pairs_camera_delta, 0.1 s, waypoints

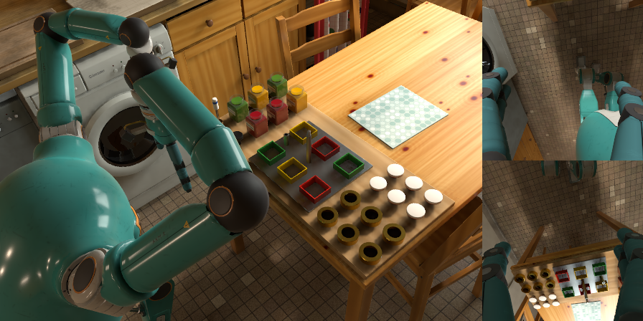R -143 4 961, 12 68 73, -42 -63 65, 126, tips 0 -75 146, 12 74 147, -12 74 147. L -230 -149 1243, 12 68 73, 42 63 -65, 126, tips 0 75 145, 12 -74 147, -12 -74 147. Base. Camera 1747, -11 -68 -73

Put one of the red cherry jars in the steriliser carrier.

R: position x=+4 y=+0 z=+1 rotation rx=+0.0 ry=-0.2 rz=+0.2 | L: position x=+4 y=+0 z=+1 rotation rx=+0.0 ry=-0.2 rz=+0.2 | base forward=+91 left=-32 turn_left=+6.5
